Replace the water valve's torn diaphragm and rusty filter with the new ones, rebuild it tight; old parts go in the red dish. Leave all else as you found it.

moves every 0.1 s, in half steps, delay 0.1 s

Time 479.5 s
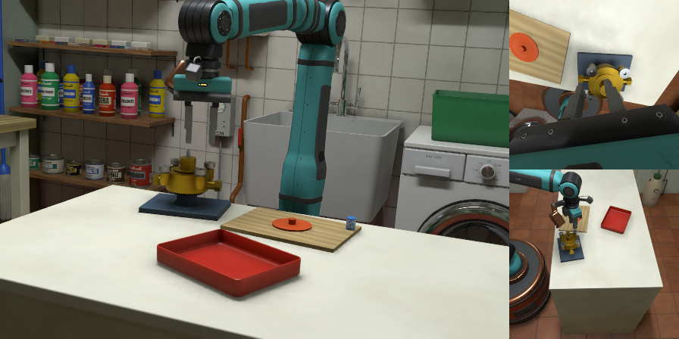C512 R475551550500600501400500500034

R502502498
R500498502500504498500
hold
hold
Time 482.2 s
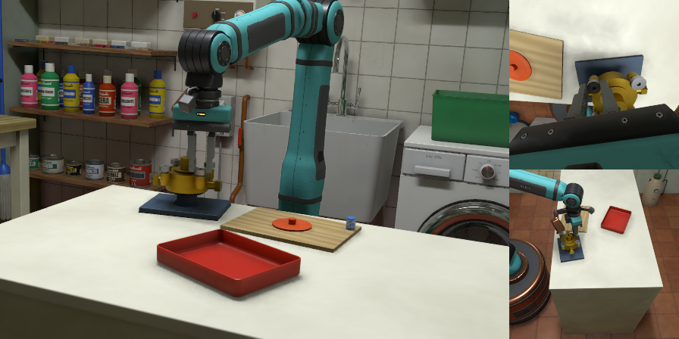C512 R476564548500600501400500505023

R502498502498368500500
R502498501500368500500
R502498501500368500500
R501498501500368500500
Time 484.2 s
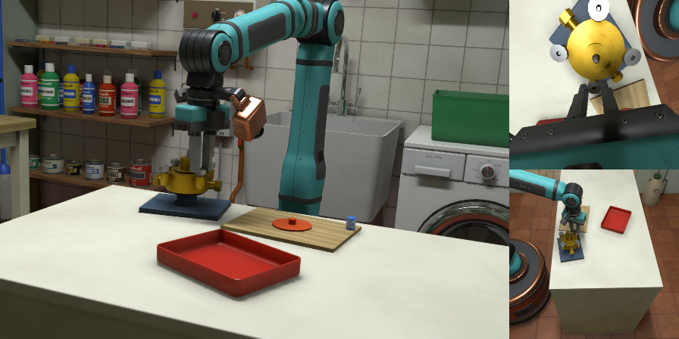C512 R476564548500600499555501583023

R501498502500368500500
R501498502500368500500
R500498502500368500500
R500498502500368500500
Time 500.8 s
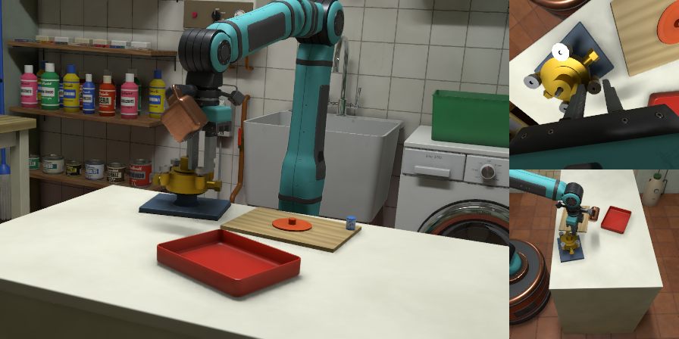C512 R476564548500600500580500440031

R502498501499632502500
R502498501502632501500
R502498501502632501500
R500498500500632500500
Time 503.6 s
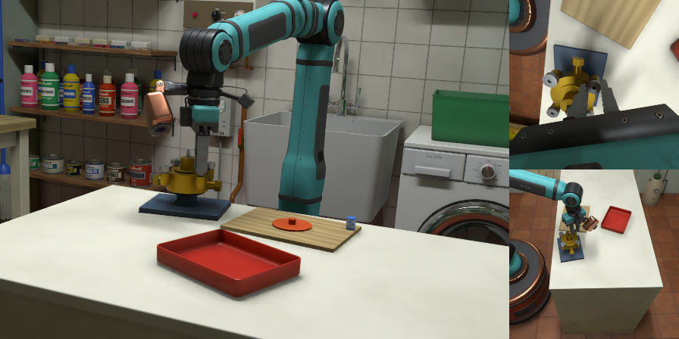C512 R476564548499600500531500405023

R502498501500368500500
R502498501500366500500
R501498501500366500500
R501498502500368500500
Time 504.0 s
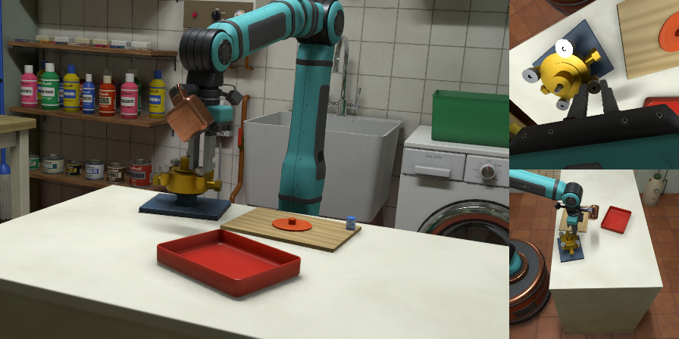C512 R476564548500600499590500457023

R501498502500368500500
R500498502500368500500
R502498502500368500500
R501498502500368500500
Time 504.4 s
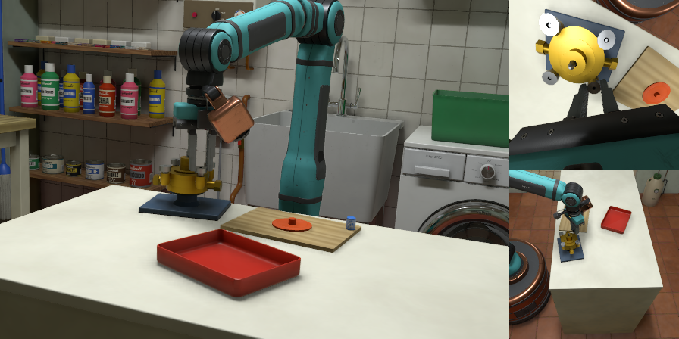C512 R476563548500600499593500537023

R501498503500368500500
R500498503500368500500
R501498502500368500500
R501498502501368502500
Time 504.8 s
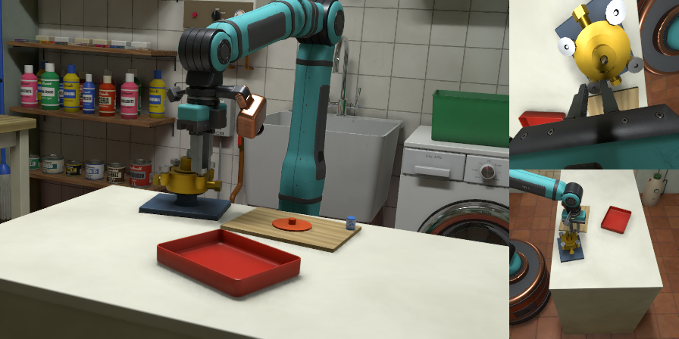C512 R476563548501600500537500593023

R500496500501366502500
R500494502500366500500
R500494502500368500500
R501496503500388500500
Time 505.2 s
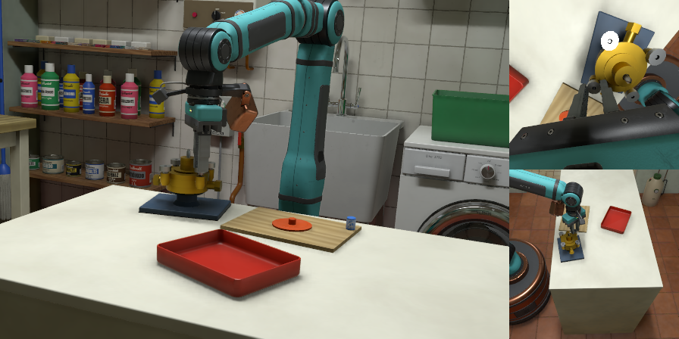C512 R476563548501600500457500590023

R502496501500432500500
R501496501500472500500
hold
hold
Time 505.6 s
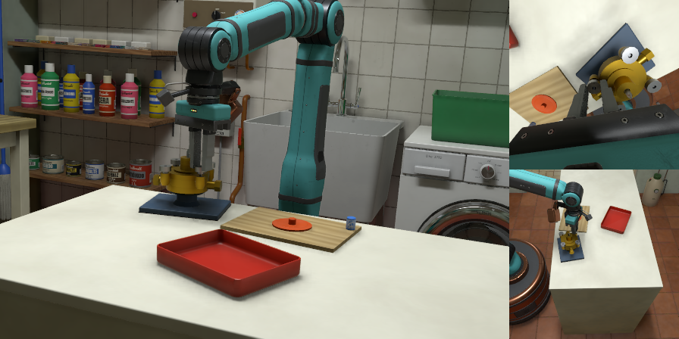C512 R476563548501600500425500566023

hold
R501482502500508500500
R497466500500522500500
R480448496500560500500
R459444492500598500500
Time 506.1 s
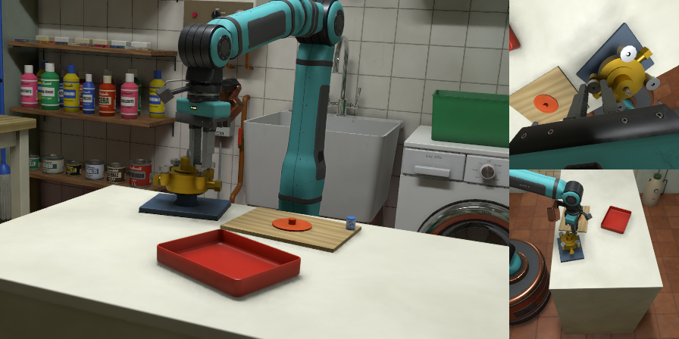C512 R476560548501600500429500570023

R428458486500626500500
R407478480500634500500
R392494477500636500500
R388500476500638500500
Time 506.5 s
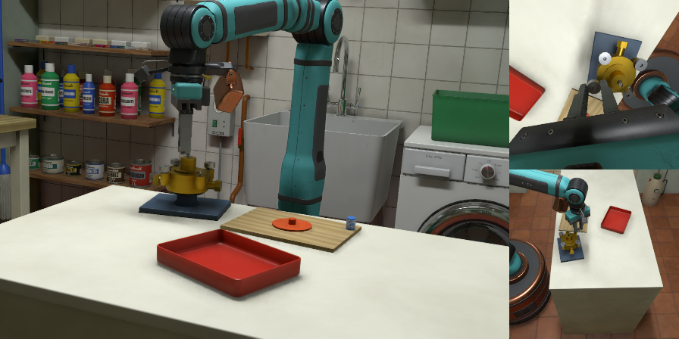C512 R465553546501600500488500599023

R390506477500638502500
R395518477501636502500
R410544482501636502500
R429572485500636503500
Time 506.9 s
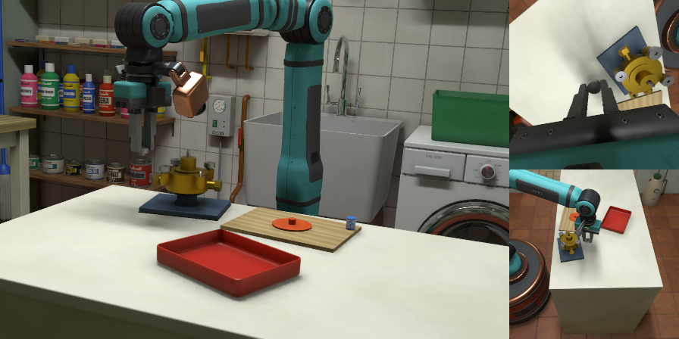C512 R445554541501600500566499575023

R453594490500636503500
R471604496499636502500
R486602497500634502500
R494594500500628502500
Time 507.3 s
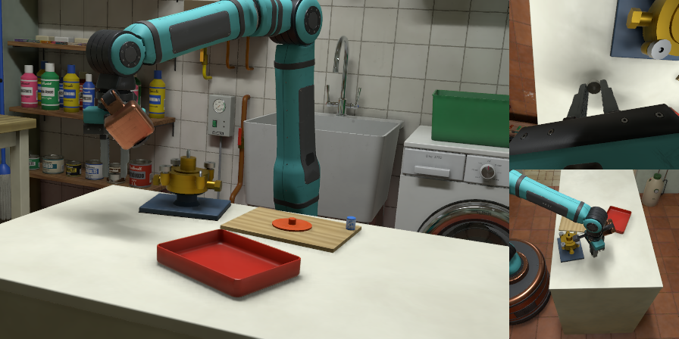C512 R434569539501600500600499500023

R500570500500600502500
R503548501498566501500
R504522502498532501500
R501508502
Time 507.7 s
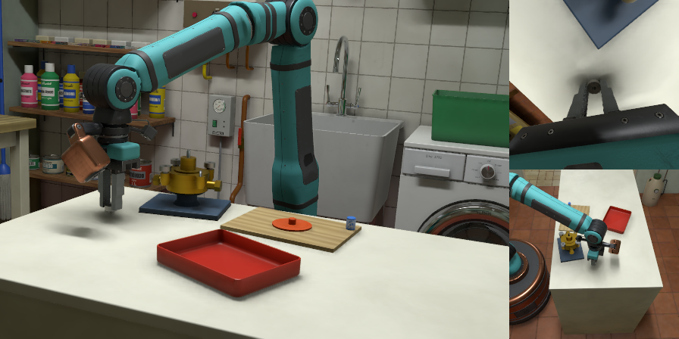C512 R433583539500600500582500442023

hold
hold
R503500500500500500512
hold
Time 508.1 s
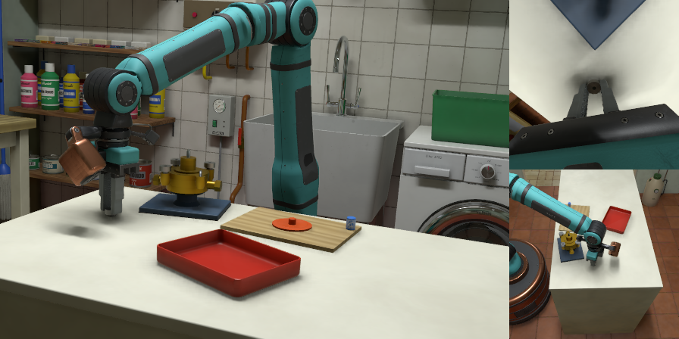C512 R433585539500600500576500435023

hold
hold
R501490502500504500500
R501476502500512500500
R501452502500536500500
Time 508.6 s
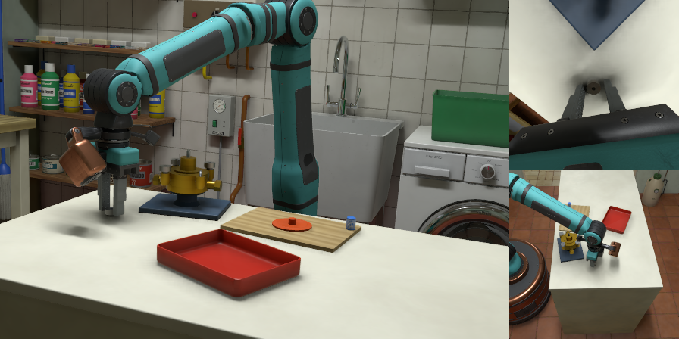C512 R434585539500600500576500435035

R503424503500574500500
R506404506500608500500
R510394513500626500500
R519396524502630501500
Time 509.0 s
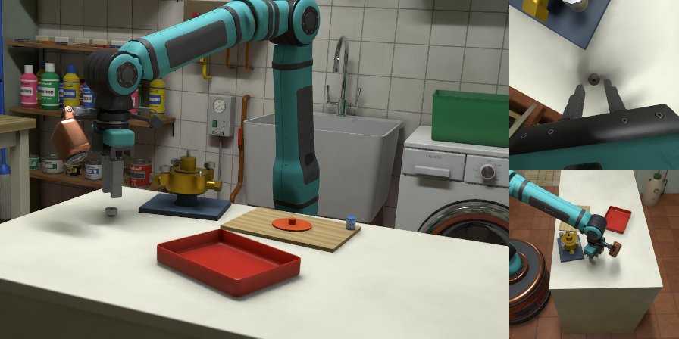C512 R434574539500600500546500411035

R531402536502632501500
R546420550502632500500
R558448565500632500500
R568474576500630500500
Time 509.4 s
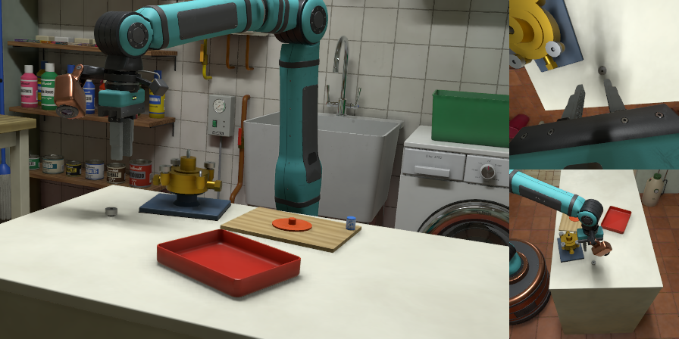C512 R438557544500600500468500405035

R573488580500632500500
R574494582500632500500
R572498581503632500500
R565500574503630499500
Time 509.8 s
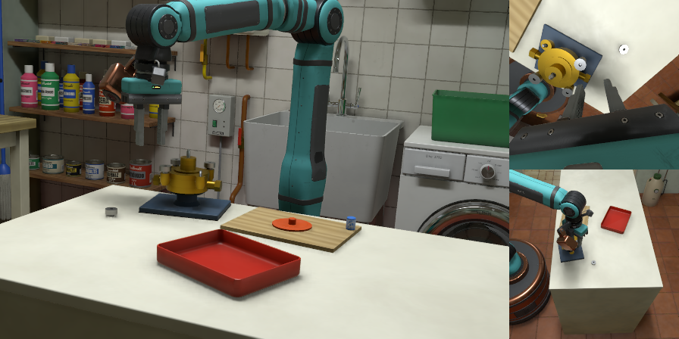C512 R449553556500600499414500449035

R553500557502630498500
R535500539500610500500
R518498519500568500500
hold
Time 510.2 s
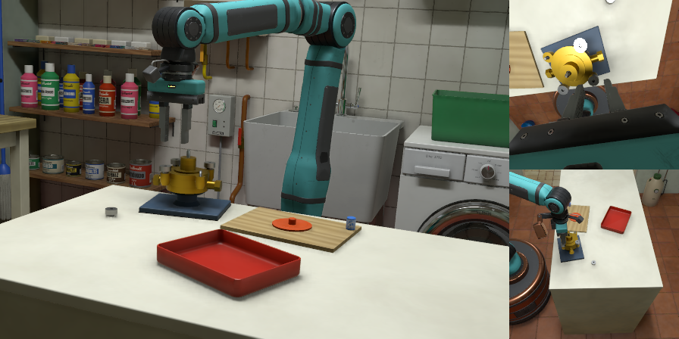C512 R460553569500600500406500535035

R501498502501506497500
hold
hold
R501508502
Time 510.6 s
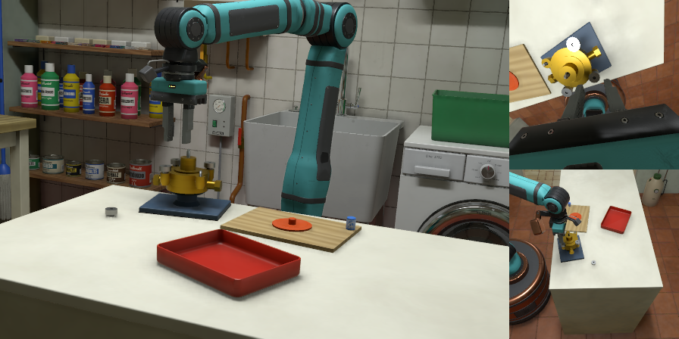C512 R461554570500600500411500546035

R501522502
R501540502
R501550502
R501546502
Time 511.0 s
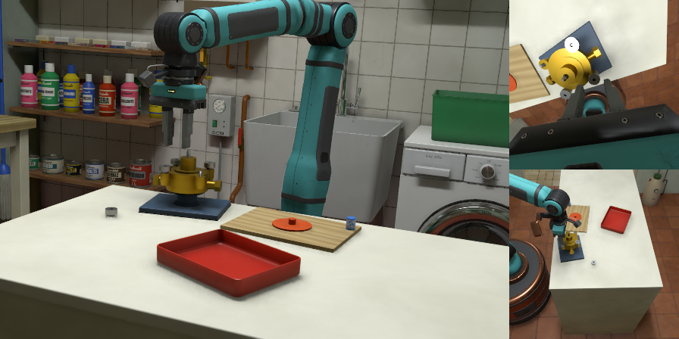C512 R461557570501600500411500546035

R501534502
R501518502
hold
hold
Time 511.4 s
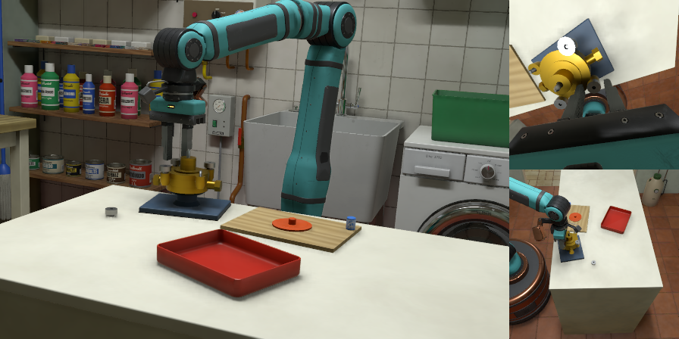C512 R461564570501600500411500546035

hold
R503498501500454500465
R503498501500410500500
R503498501498376501500
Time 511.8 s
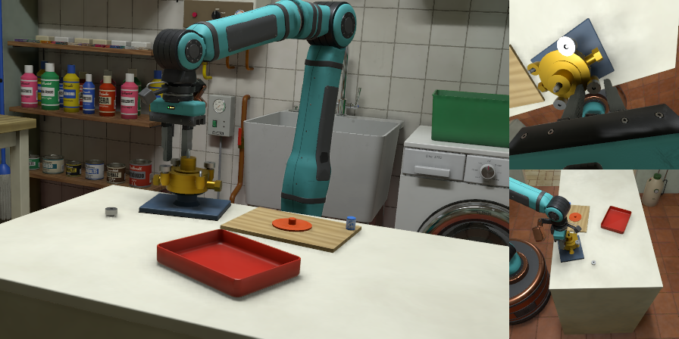C512 R461564570501600500409500541026

R502498501498368500500
R502498502500368500500
R502498500500368500500
R502498501500368500500
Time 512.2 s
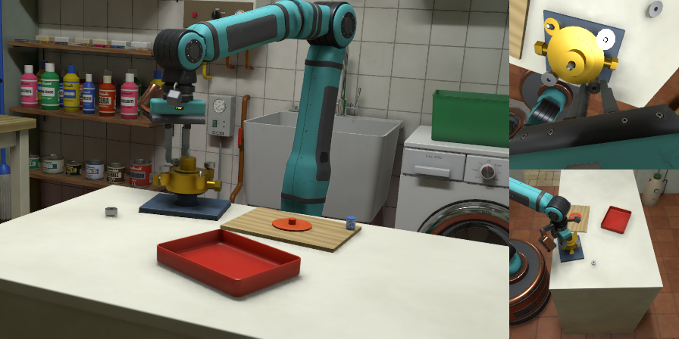C512 R461564570500600500406500465022

R502498501500366500500
R501498501500366500500
R503498501500368500500
R503498501500368500500
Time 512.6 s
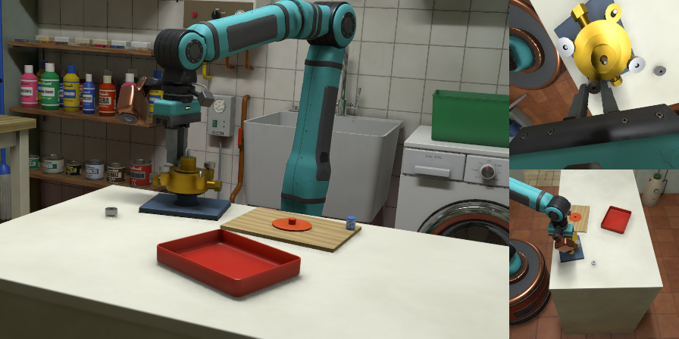C512 R461564570500600500462500408022

R502498502500368500500
R502498502500368500500
R503498503500368500500
R504498502500368500500
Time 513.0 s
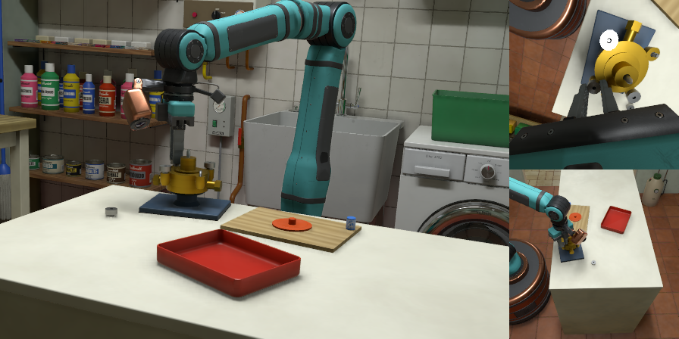C512 R461564570499600500541500409022

R503498502500368500500
R503498503500368500500
R502498503500368500500
R501498502500368500500
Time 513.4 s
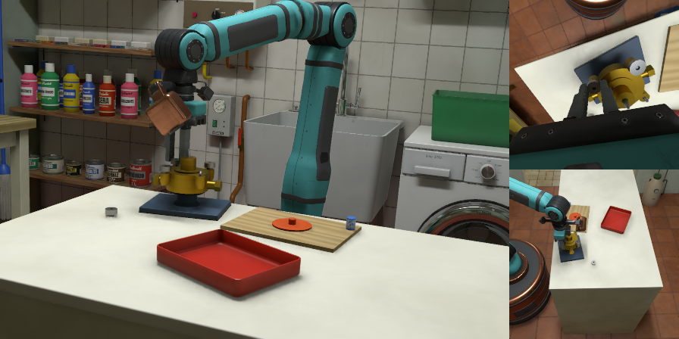C512 R461564570499600500594500467022

R502498502500368500500
R502498502500368500500
R501498502500368500500
R501498503500368500500
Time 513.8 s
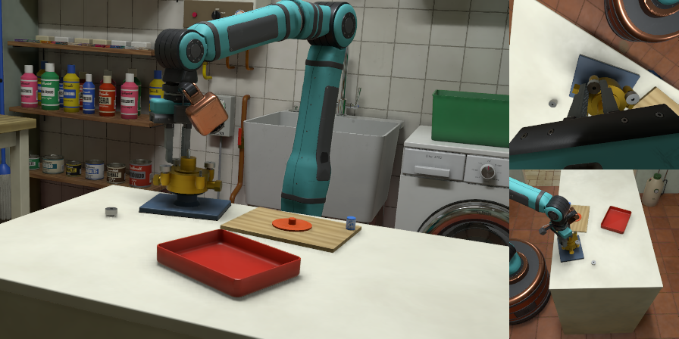C512 R461564570500600499589500546022

R500498503500368500500
R501498502500368500500
R501498502500368500500
R501498502500368500500
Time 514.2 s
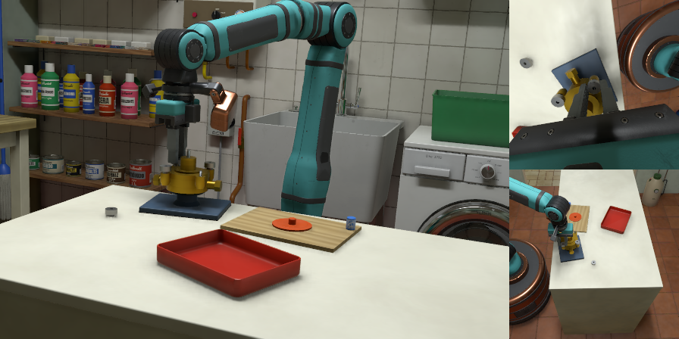C512 R461564570500600500528500596022

R500498502500368500500
R500498502500388500500
R499498502500430500500
hold
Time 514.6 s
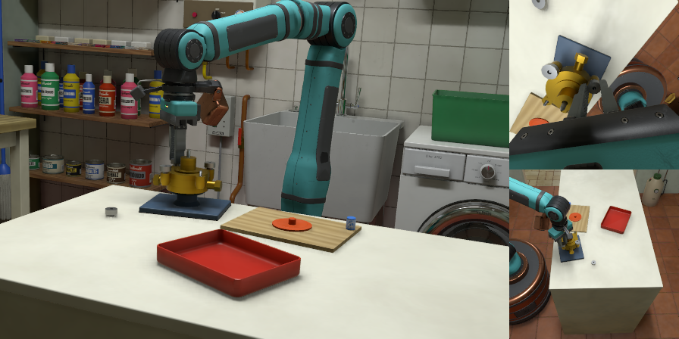C512 R461564570501600500451500587022

hold
hold
R500498500500546500510
R500498500500592500509
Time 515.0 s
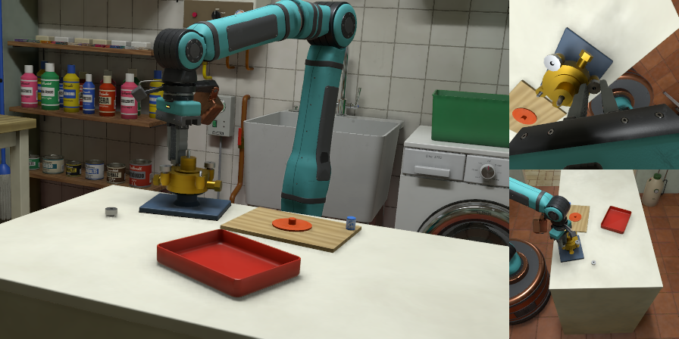C512 R461564570501600500440500580022

R502498501500626500500
R501498503500632500500
R502498502500632500500
R500498502500634500500
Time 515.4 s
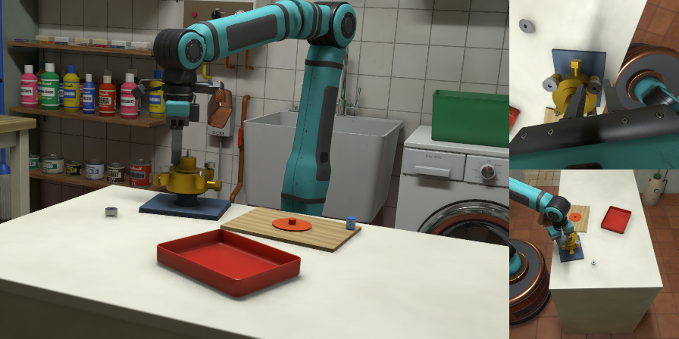C512 R461564570501600500499500600031

R502498502500634500500
R503498501500632500500
R501498502500632500500
R501498501500632500500
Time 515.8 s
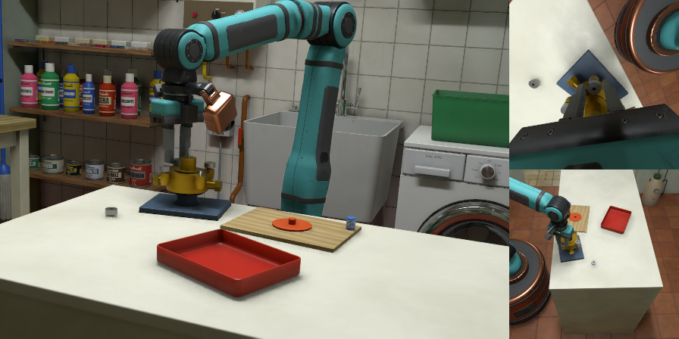C512 R461564570501600500573500569031

R502498501499632502500
R502498501499632502500
R502498502500632502500
R500498502500632500500
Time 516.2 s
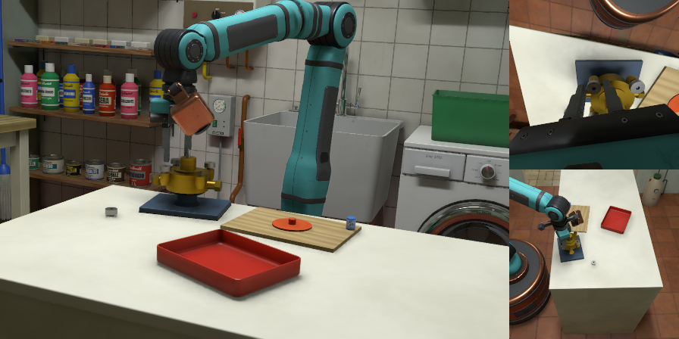C512 R461564570500600500600500494031

R501498502500632500500
R501498502500632500500
R501498502500632500500
R502498501500632500500
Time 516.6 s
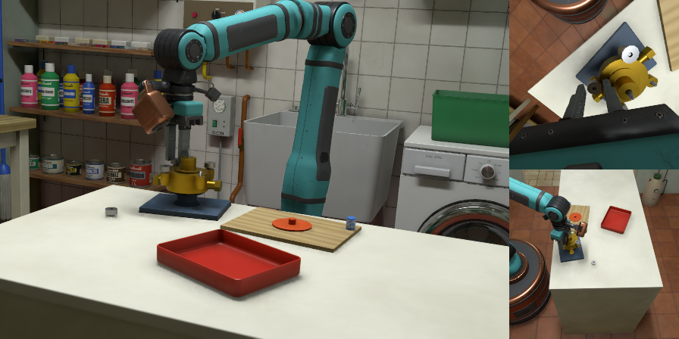C512 R461564570500600500572500430031

R502498501501632503500
R502498501501632502500
R502498500500632502500
R500498502500632500500
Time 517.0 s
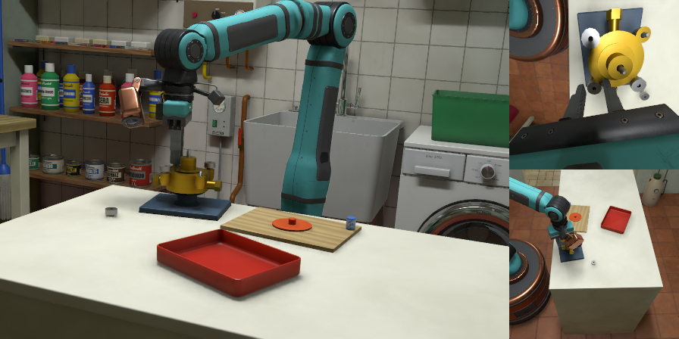C512 R461564570500600500488500401031

R501498502500632500500
R501498502500632500500
R501498501500632500500
R502498501500634500500
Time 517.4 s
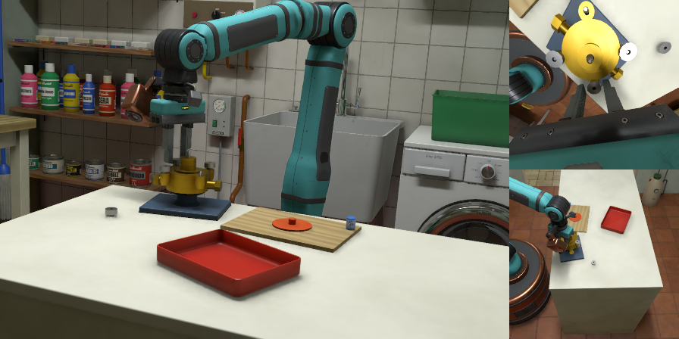C512 R461564570500600500420500441031

R502498501500634500500
R502498500500632500500
R500498500500610500500
R500498502500568498500
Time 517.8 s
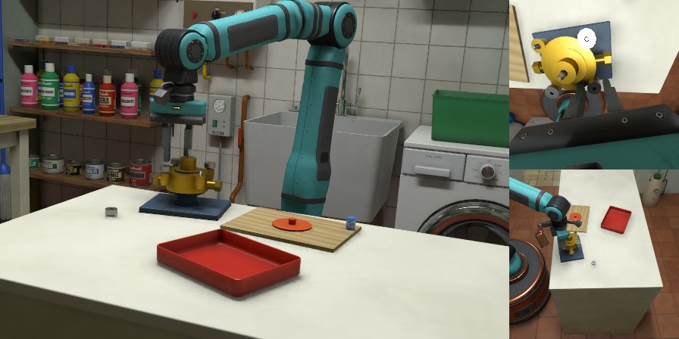C512 R461564570500600500402500518031

hold
R501498502500506500500
hold
hold
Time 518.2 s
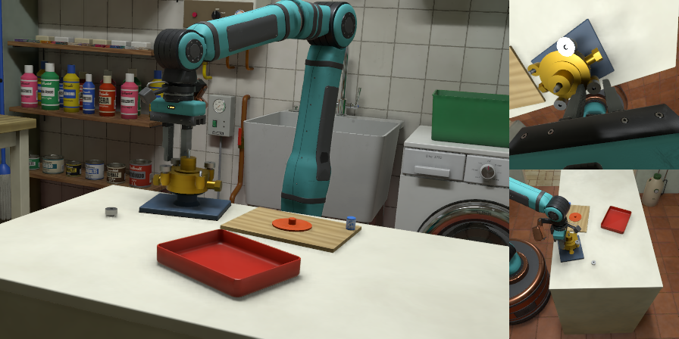C512 R461564570500600500412500547031

hold
R501498502500454500469
R501498502500410500500
R501498502500374500500
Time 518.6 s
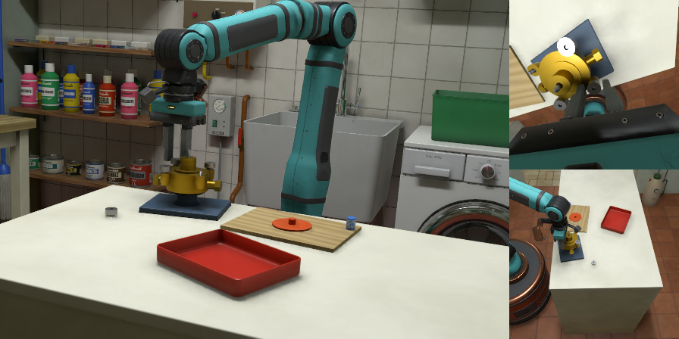C512 R461564570500600500409500542023

R501498502500368500500
R502498502500368500500
R502498502500368500500
R502498501500368500500
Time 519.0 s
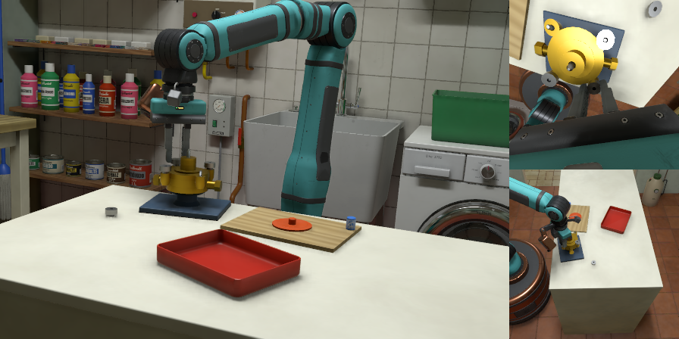C512 R461564570500600500406500466022

R502498501500368500500
R501498501500368500500
R501498502500368500500
R501498502500366500500
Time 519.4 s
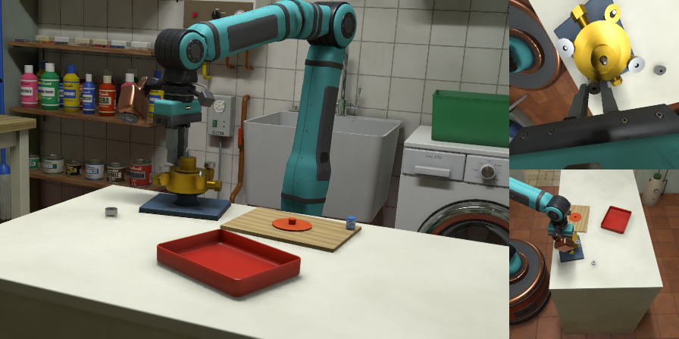C512 R461564570500600500460500408022

R500498502500368500500
R500498502500368500500
R502498500500368500500
R502498501500366500500
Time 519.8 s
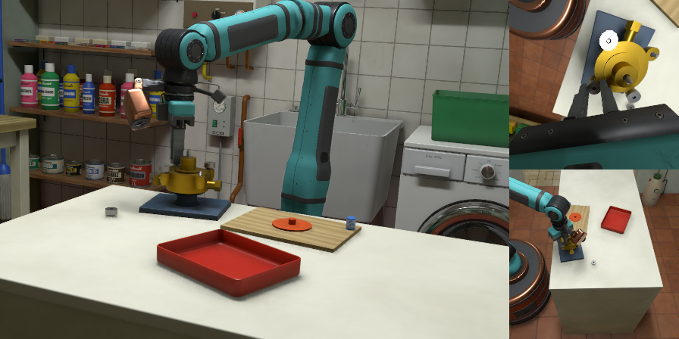C512 R461564570499600500540500408022

R502498501501368498500
R501498501501368499500
R501498502500368500500
R501498502500368500500
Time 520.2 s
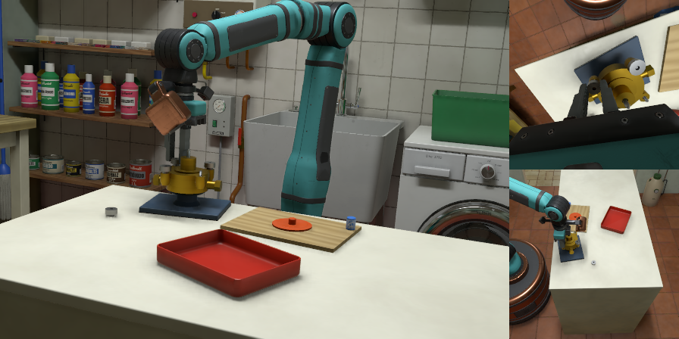C512 R461564570500600500594500466022

R502498502500368500500
R502498500500368500500
R502498501500366500500
R502498501500366500500
